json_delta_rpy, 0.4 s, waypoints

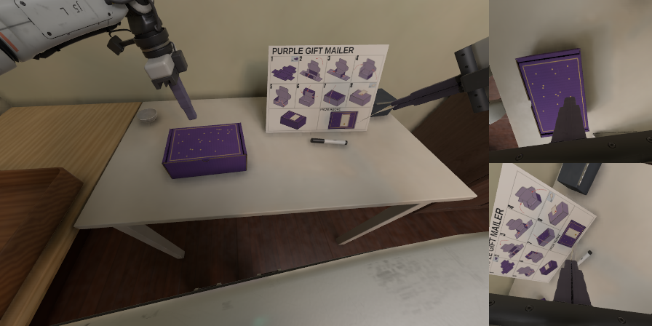R 460 -506 985, 59 20 -78, -73 -28 -62, 0. L 585 63 941, -1 -17 -99, 100 -5 0, 0. Base. Camera 144 -15 1235, 61 -12 -79, -19 -98 0

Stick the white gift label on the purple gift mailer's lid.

{"right": {"position": {"x": 4.9, "y": 161.9, "z": 2.9}, "rotation": {"roll": -1.1, "pitch": 4.9, "yaw": -0.8}}, "left": {"position": {"x": -0.2, "y": 0.7, "z": 0.1}, "rotation": {"roll": -0.2, "pitch": -0.3, "yaw": 0.1}}, "base": {"forward": 0.2, "left": 0.0, "turn_left": 0.0}}
